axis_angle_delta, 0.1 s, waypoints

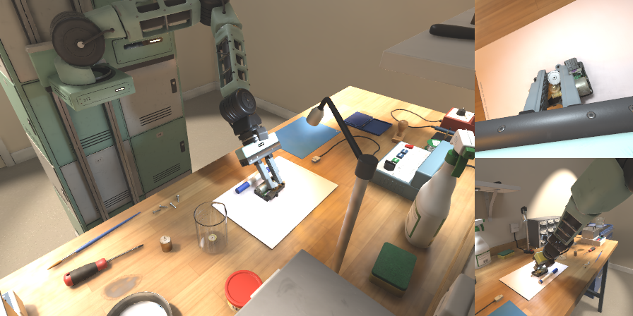R 721 105 41, 64 -3 -77, -13 -99 -8, 17. Camera 1088 -381 555, -59 56 -59, 70 72 -1

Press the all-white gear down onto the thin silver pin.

position: 0.0 0.0 -0.1; rotation: -0.25 0.88 -0.40 0.5; gripper: 2.9
